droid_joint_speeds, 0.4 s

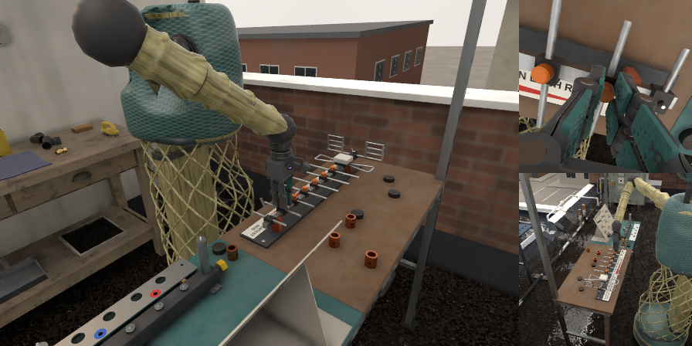R joints 114 54 37 132 -103 -56 86, 510 -256 104, 0 0 -100, -18 -98 0, 13. Torso joints 810. Base. Camera 888 -1019 616, -46 77 -44, 87 49 -5

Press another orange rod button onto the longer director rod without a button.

[-0.08, -0.04, -0.02, -0.05, -0.06, 0.06, 0.02, 0.93, -0.001, 0.000, 0.000, 0.000]
